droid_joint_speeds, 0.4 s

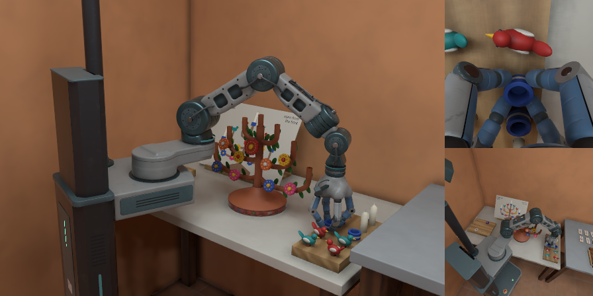R joints -6 60 48 88 0 45 -117, 489 -341 56, 0 0 -100, 45 89 0, 32, tips 0 -25 157, 25 0 157, 0 26 157, -26 0 157. Torso joints 575. Base. Camera -502 -1307 712, 50 81 -30, 85 -52 2

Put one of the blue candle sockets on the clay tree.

[-0.03, 0.04, -0.22, 0.06, 0.00, 0.16, -0.01, 0.89, 0.000, 0.000, 0.000, 0.000, 0.000, 0.000, 0.000, 0.000, 0.000, 0.000, 0.000, 0.000, 0.000, 0.000, 0.000, 0.000]
